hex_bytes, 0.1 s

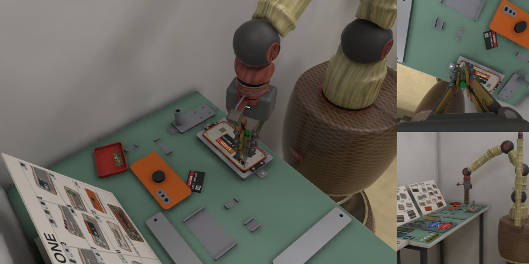R 86 625 544, -1 100 -1, -90 0 44, 10. Base. Camera 1567, -3 72 69, 100 4 0

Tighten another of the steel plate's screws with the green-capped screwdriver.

8038067DC8067E77B0FFF800800800
